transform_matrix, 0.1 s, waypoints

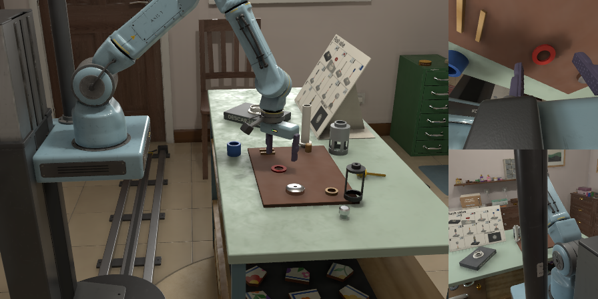R 542 -71 58, -1 0 -100, 72 -69 -1, 72. Base. Camera 328 -1369 612, 6 92 -39, 100 -7 -1
matrix: 0.693 0.721 -0.006 0.542 0.721 -0.693 0.003 -0.071 -0.002 -0.006 -1.000 0.058; gripper: 0.072
base: 0.000 0.000 0.000

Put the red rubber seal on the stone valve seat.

matrix: 0.726 0.687 -0.005 0.542 0.687 -0.726 0.003 -0.080 -0.002 -0.006 -1.000 0.058
